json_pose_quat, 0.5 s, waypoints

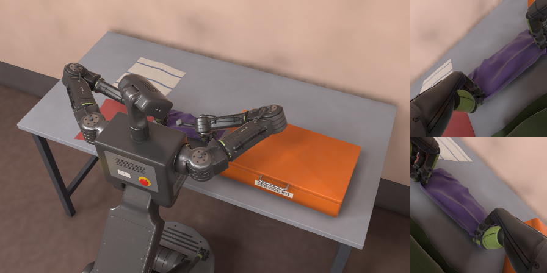R 378 -72 22, 0 4 -100, 98 21 1, 0, tips 14 39 125, 17 52 126, 4 50 126, -13 47 122, -28 49 109. L 382 136 22, 1 -5 -100, -99 15 -1, 0, tips 14 -42 124, 24 -52 126, 4 -45 123, -13 -47 122, -28 -49 109. Base. Camera -876 -674 1562, 61 29 -74, 41 -91 -2
{"right": {"position": [0.378, -0.072, 0.022], "rotation": [0.011, -0.629, -0.777, -0.016], "gripper": 0.000, "thumb": [0.014, 0.039, 0.125], "index": [0.017, 0.052, 0.126], "middle": [0.004, 0.050, 0.126], "ring": [-0.013, 0.047, 0.122], "little": [-0.028, 0.049, 0.109]}, "left": {"position": [0.382, 0.136, 0.022], "rotation": [0.014, 0.652, -0.757, 0.022], "gripper": 0.000, "thumb": [0.014, -0.042, 0.124], "index": [0.024, -0.052, 0.126], "middle": [0.004, -0.045, 0.123], "ring": [-0.013, -0.047, 0.122], "little": [-0.028, -0.049, 0.109]}, "base": [0.000, 0.000, 0.000]}

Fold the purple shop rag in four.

{"right": {"position": [0.379, -0.072, 0.042], "rotation": [0.011, -0.629, -0.777, -0.015], "thumb": [0.018, 0.068, 0.112], "index": [0.019, 0.037, 0.119], "middle": [0.005, 0.043, 0.122], "ring": [-0.013, 0.048, 0.122]}, "left": {"position": [0.383, 0.136, 0.041], "rotation": [0.015, 0.652, -0.758, 0.021], "thumb": [0.018, -0.066, 0.113], "index": [0.020, -0.034, 0.118], "middle": [0.004, -0.043, 0.121]}}
